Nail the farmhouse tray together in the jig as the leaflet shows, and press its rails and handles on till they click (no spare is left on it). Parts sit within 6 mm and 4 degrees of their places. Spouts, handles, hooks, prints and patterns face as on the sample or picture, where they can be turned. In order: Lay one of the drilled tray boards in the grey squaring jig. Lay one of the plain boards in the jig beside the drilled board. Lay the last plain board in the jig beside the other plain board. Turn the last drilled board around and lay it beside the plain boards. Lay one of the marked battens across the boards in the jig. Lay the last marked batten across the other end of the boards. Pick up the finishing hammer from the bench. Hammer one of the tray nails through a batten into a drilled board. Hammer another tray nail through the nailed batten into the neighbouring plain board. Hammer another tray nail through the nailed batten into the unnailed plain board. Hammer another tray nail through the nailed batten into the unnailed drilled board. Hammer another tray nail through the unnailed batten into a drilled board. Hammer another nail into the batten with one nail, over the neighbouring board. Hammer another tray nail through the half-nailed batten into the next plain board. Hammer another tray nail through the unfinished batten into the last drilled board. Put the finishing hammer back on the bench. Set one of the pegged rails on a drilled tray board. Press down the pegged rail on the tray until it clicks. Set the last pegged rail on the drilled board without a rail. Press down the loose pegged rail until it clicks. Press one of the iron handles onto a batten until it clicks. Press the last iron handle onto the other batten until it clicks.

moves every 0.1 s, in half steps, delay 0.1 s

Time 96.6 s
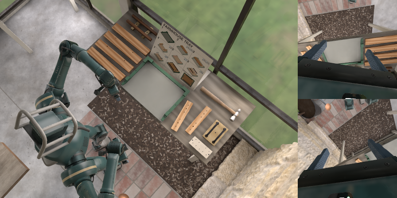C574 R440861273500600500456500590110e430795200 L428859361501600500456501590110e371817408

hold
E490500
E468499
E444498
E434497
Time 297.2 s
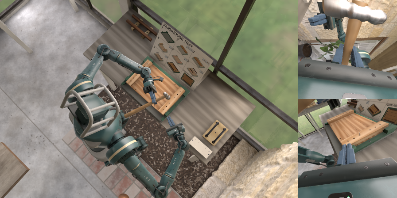C574 R506915332461533586591500542002e490895220 L485889350529493404474404499023e403878432

hold
L498498499501502498500
L501518498504504505500
L520626497509504542500
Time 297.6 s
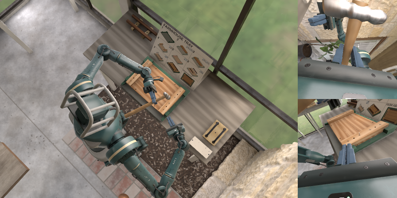C574 R506915332461533586591500542002e490895220 L485889350528493404473404499023e403878432

L534724495512500577500e563540457
L512590497503498530500e522516484
L480360503494498448500e460472530
L481390506495500466500
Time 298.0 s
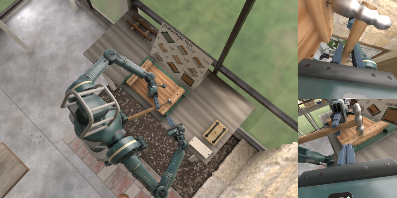C574 R506916332461533586591500542002e490895220 L489914349527505404500400495023e410883427

L510596497507500533500
L521648496505500549500
L494448501496500479500
L477352508495498451500e459464531
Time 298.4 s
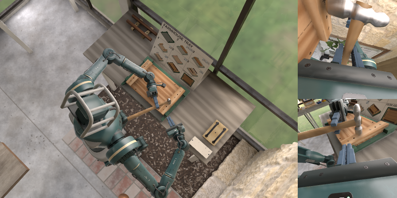C574 R506916332461533586591500542002e490896220 L489915348526505404503400495023e411883427

L497502500502500501500e504490501
L524670495508500556500e551534463
L508546499499500514500e510516490
L478342506492500444500e456470532
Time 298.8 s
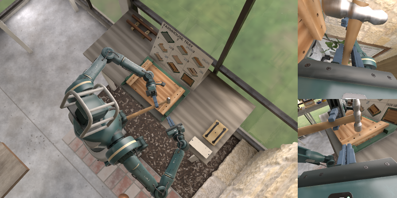C574 R506916332461533586591500541002e490896220 L488916349526506404504400495024e411883427

L485416504496500472500
L518632496508498546500
L521636496508498546500
L489420502496502472500e480480517
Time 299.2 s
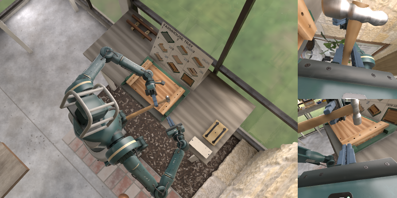C574 R506915332461533586591500542002e490896220 L488912349528505404499400495022e409882428

L474354508493500452500e460462533
L500516500501500508500e508498496
L525674494510498560500e548534463
L507540498500500513500e512510491
